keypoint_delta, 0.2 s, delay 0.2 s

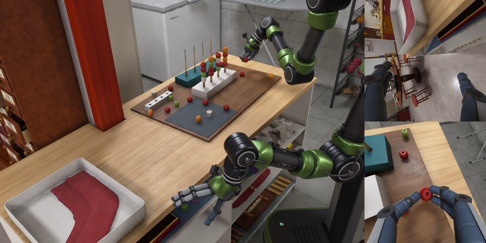R 306 772 1735, -18 86 48, 82 -14 56, 18, tips 0 -18 145, 12 17 146, -12 18 146. L -13 758 659, -78 60 -20, 58 80 15, 126, tips 0 75 145, 12 -74 147, -12 -74 147. Base. Camera 861, -3 56 83, 100 6 0

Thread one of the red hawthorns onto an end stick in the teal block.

R427432539503498502477502489t500506498i500495498m500495498 L500500500
